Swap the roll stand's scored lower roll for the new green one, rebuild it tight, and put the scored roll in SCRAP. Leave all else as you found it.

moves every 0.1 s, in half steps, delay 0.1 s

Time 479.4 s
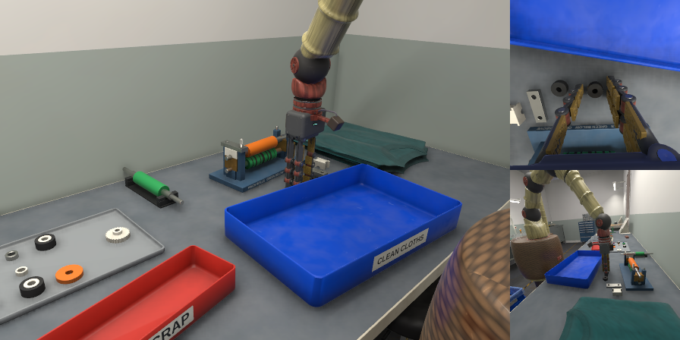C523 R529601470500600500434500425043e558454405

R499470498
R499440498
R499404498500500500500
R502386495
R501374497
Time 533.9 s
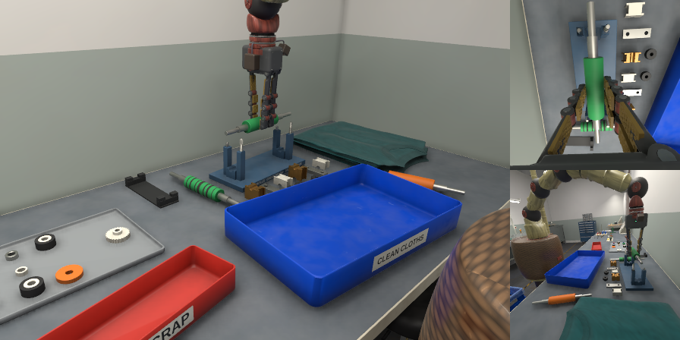C523 R504571498500600500575500433030e548461411

R501528496
R502546495
R501548497500500500500
R501550497
R501550497
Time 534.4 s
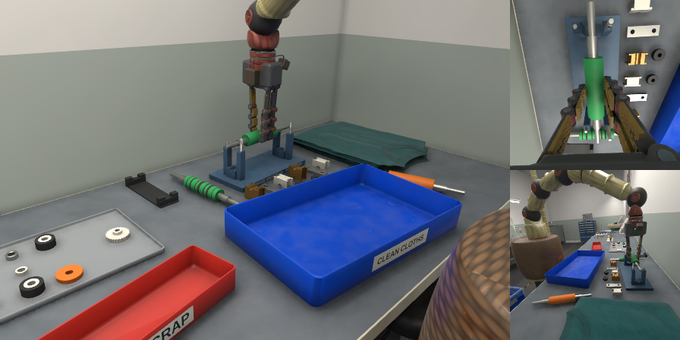C523 R504581498500600500575500433030e548465413

R501546497
R501542497
R499530498
R501522496
R501512496
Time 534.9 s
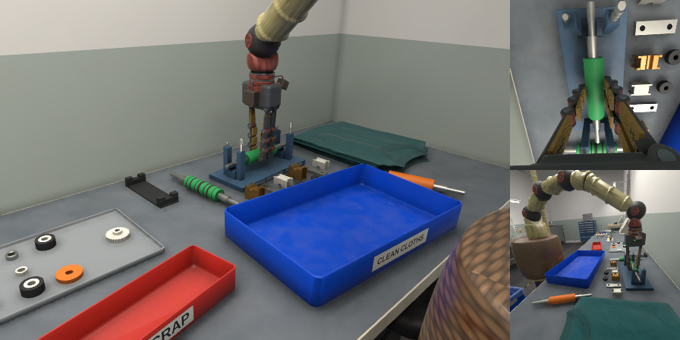C523 R504593498500600500575500433030e546473415

R501510496
R501506497
hold
hold
R501498497500500500519
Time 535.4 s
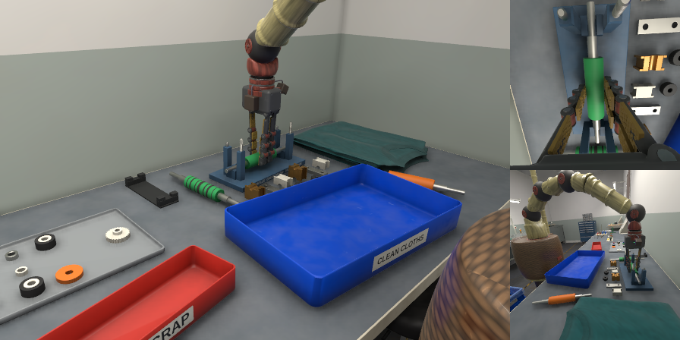C523 R504595498500600500575500433030e546475416

hold
hold
hold
hold
hold
hold
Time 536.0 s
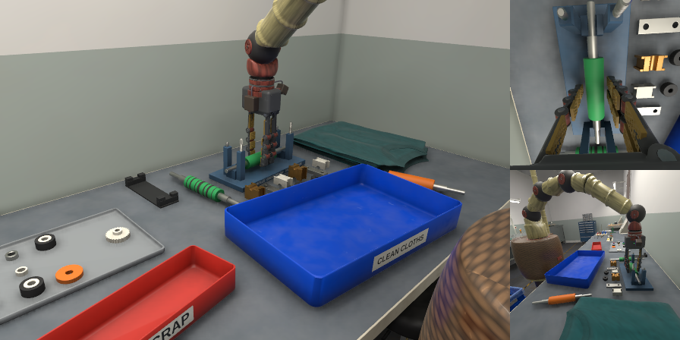C523 R504596498500600500575500433047e546475416

hold
hold
R499472498
R499446498
R499410498
R502396495
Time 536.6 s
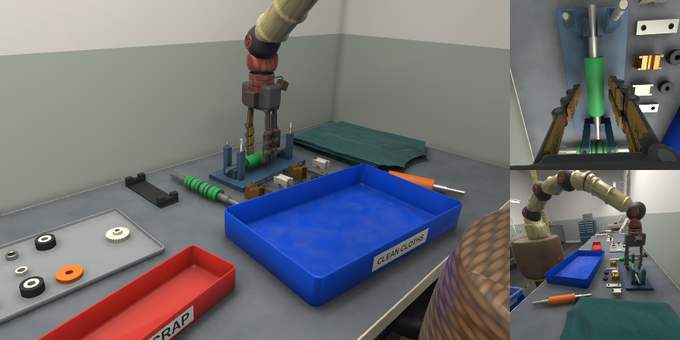C523 R503591499500600500575500433050e547472415

R503388497
R507398495500504500489
R517426494500526500500
R528454490498550501500
R541482483497572499500
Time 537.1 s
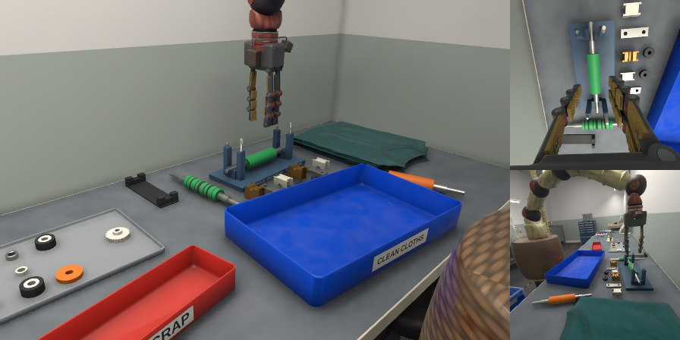C523 R505567498499600501570501429050e550457410

R547492483497584499500
R548496480500590500500
R550496480500592500500
R550496480500592500500
R549498482500590500500
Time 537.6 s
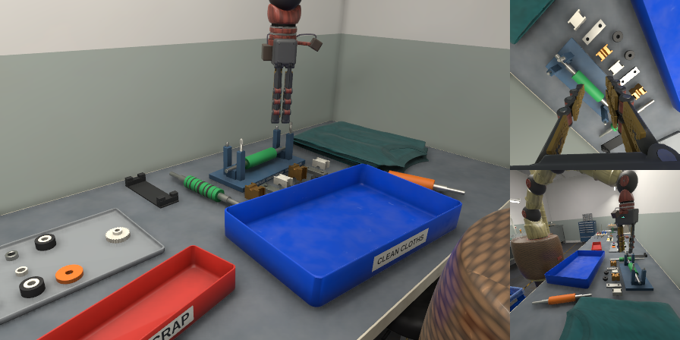C523 R516565494499600500506500400039e556450407

R544506482498590501500
R537512485497586499500
R531530487497562499500
R526548489499534498500
R516574492
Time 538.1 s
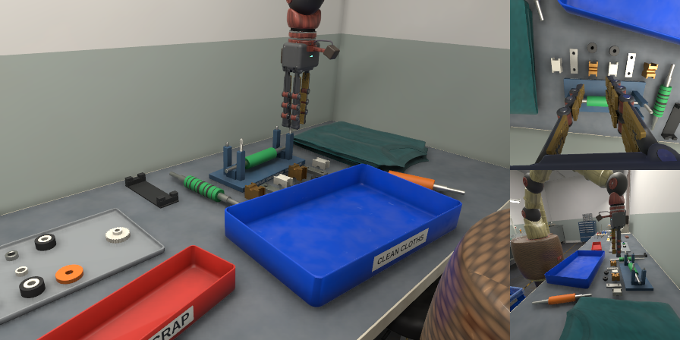C523 R527568490500600500438499422039e561447406

R506590494
R501584496500500500500
R497556499
R499524498
hold
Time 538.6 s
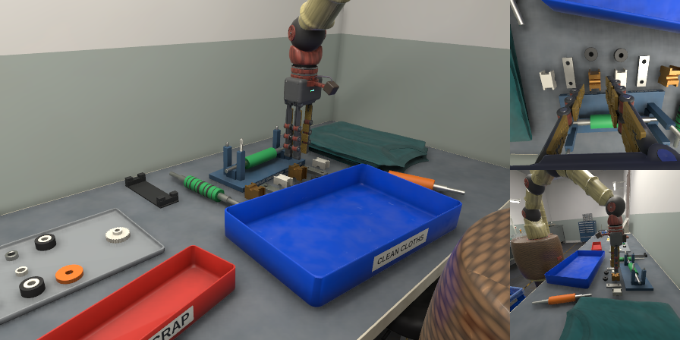C523 R528588490500600499433499426039e560456411

hold
hold
R499498498
hold
R499500498
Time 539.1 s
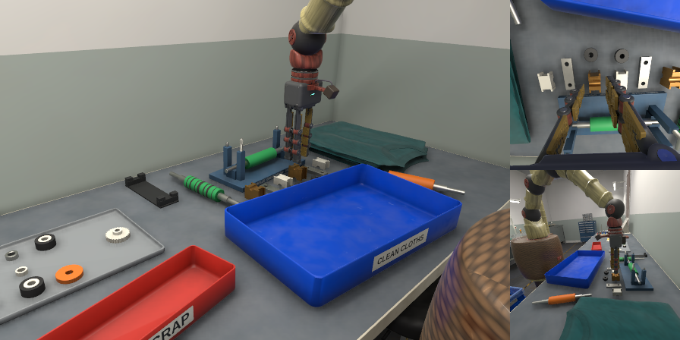C523 R529589490500600499433499425039e560457411

R501514497
R501532497
R501542496502498499500
R499538498502498499475
R499522496
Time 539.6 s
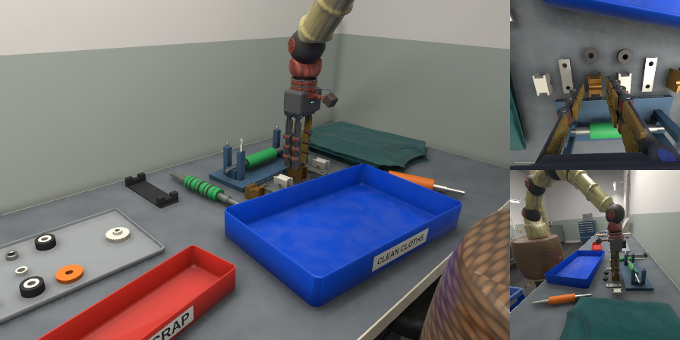C523 R529595490500600500434500425039e559460413

R499506498
hold
hold
hold
hold
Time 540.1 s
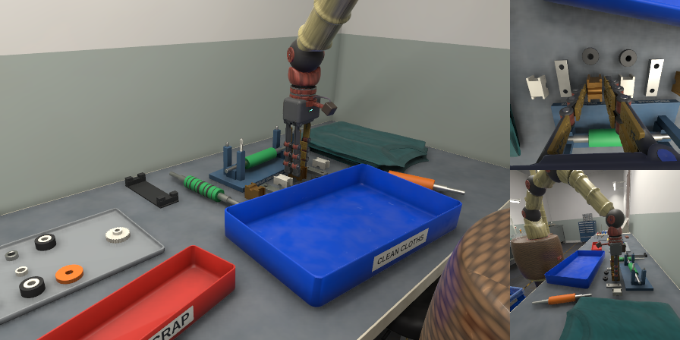C523 R529599490500600500434500425029e558462413

hold
hold
hold
R499472498
R499442498
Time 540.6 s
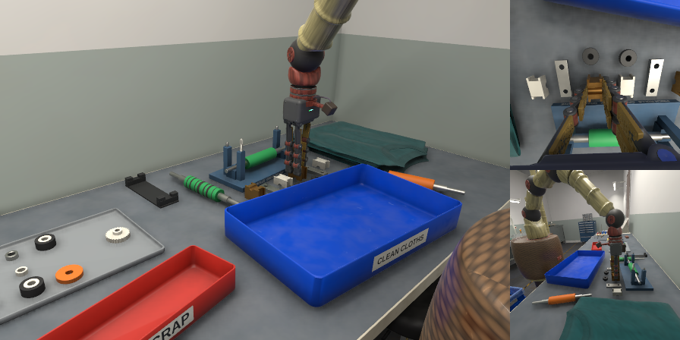C523 R529598490500600500434500425025e558462413

R500402500
R501378496
R501368497
R500374500
R496402512
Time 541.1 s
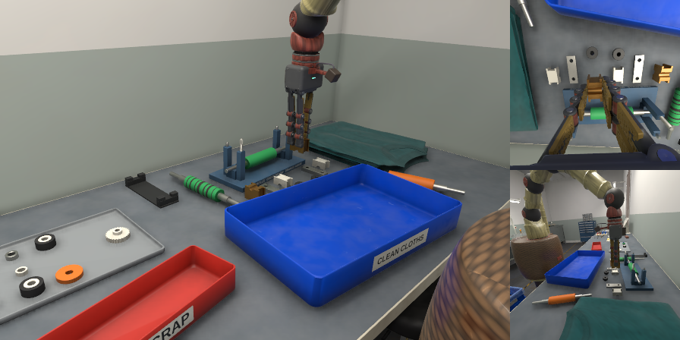C523 R529576490500600501434500425025e561449407

R490430531
R479464565
R470484594
R468498601
R471504591503502501500
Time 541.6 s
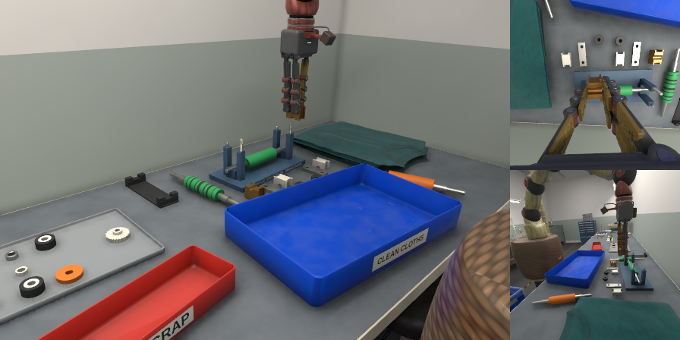C523 R525561502500600499434500425025e560452411

R482514562
R490524531
R498520507
hold
R501494496
